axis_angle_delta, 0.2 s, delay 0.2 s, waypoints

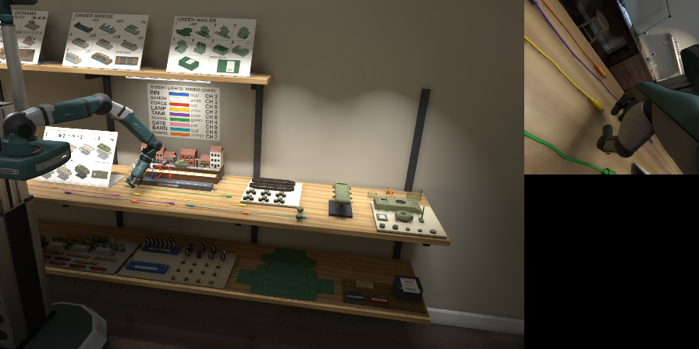R 318 403 32, -31 5 -95, -19 -98 1, 12, tips 17 27 107, 17 66 108, 6 43 74. Base. Camera 1208 -1369 822, -13 93 -35, 99 15 4

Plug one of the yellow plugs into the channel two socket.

position: 0.5 -0.7 -0.4; rotation: 0.96 -0.19 0.19 0.3; gripper: 1.3; thumb: 0.0 0.0 0.0; index: 0.0 0.1 0.0; middle: 0.0 0.0 0.0
base: 0.0 0.0 0.0
